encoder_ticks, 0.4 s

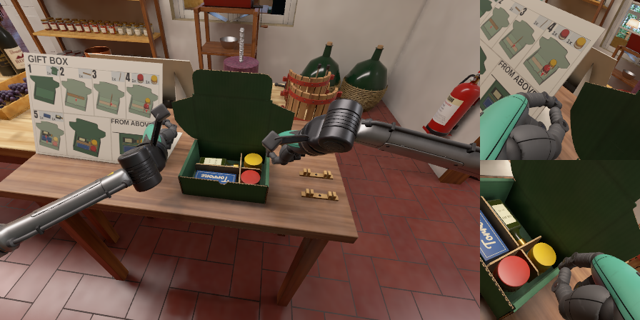R joints 73 65 -71 124 49 -69 56, 497 -190 105, 0 0 -100, 100 10 0, 0, tips 32 78 94, 27 109 122, 5 40 64, -10 38 58, -22 38 54. L joints 60 37 -68 103 -2 -60 139, 643 54 125, 61 -60 -52, -73 -68 -7, 0, tips 33 -78 94, 29 -110 121, 5 -40 64, -10 -37 59, -22 -37 54. Torso joints 228. Base. Head -10 35. Camera 149 -15 484, 72 -14 -68, -17 -98 3
2884,2791,1237,3457,2610,1258,2685,0,32,78,94,27,109,122,5,40,64,-10,38,58,-22,38,54,2733,2468,1271,3224,2028,1366,3626,0,33,-78,94,29,-110,121,5,-40,64,-10,-37,59,-22,-37,54,228,0,0,2048,1935,2447

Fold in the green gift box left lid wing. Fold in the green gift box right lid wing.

2787,2931,1236,3516,2367,1484,2792,0,33,78,95,28,109,121,5,40,64,-10,38,58,-22,37,55,2733,2468,1271,3224,2028,1365,3626,0,34,-79,95,29,-109,122,5,-40,64,-10,-37,59,-22,-37,55,228,0,0,2048,1935,2447
